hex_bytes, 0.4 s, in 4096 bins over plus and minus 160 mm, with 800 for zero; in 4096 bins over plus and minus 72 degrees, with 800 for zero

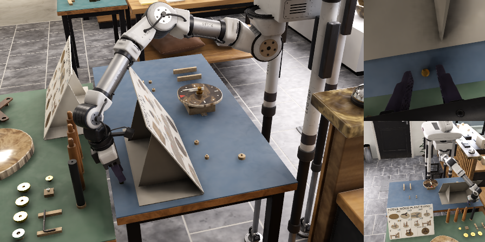R -211 797 986, 27 96 8, 29 0 -96, 37. Base. Camera 834, -2 53 85, 100 3 0

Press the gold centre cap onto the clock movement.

7CB8008B48107FA7F7AA9800800800
